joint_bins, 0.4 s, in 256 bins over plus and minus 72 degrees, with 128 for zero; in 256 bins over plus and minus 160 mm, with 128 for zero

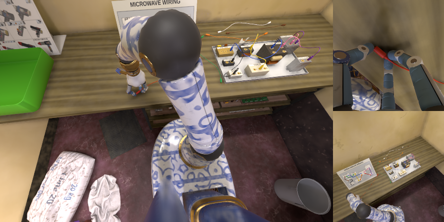R joints -52 22 -19 112 8 47 87, 402 237 867, 1 -2 -100, 53 -85 3, 20, tips 0 -38 148, 6 4 147, -7 4 147. Torso joints 454. Base. Head -7 66. Camera -2 144 1455, 41 -5 -91, -12 -99 0

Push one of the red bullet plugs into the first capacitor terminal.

128 128 128 128 128 128 128 38 128 126 125 128 128 128 127 128 128 128 128 128 128 128 128
